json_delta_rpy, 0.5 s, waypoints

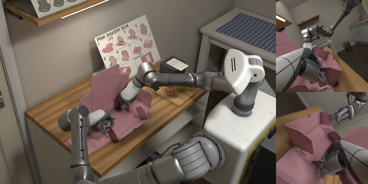R 661 -80 900, 34 -15 -93, 7 99 -14, 0, tips 18 43 121, 20 57 123, 7 49 68, -11 47 60. L 577 121 933, -21 -39 -90, -4 92 -39, 0, tips 18 -42 122, 19 -60 124, 7 -47 79, -11 -44 71. Base. Camera -237 875 2040, 51 -59 -62, -74 -67 3

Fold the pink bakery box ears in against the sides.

{"right": {"position": {"x": -0.4, "y": -1.0, "z": -7.6}, "rotation": {"roll": -0.3, "pitch": 0.3, "yaw": 0.0}, "thumb": {"thumb_x": 3.0, "thumb_y": 26.0, "thumb_z": -12.6}, "index": {"index_x": 5.0, "index_y": -24.0, "index_z": -16.2}, "middle": {"middle_x": 0.0, "middle_y": -0.5, "middle_z": 0.4}, "ring": {"ring_x": 0.0, "ring_y": -0.7, "ring_z": 0.3}}, "left": {"position": {"x": 18.5, "y": -3.8, "z": -6.2}, "rotation": {"roll": -0.1, "pitch": 0.0, "yaw": 0.0}, "grip": 0.01, "thumb": {"thumb_x": 1.1, "thumb_y": -11.2, "thumb_z": -4.3}, "index": {"index_x": 1.8, "index_y": 9.0, "index_z": -5.2}, "middle": {"middle_x": 0.1, "middle_y": 0.0, "middle_z": -5.6}, "ring": {"ring_x": 0.0, "ring_y": -0.5, "ring_z": -6.0}}, "base": {"forward": 0.0, "left": 0.1, "turn_left": 0.0}}
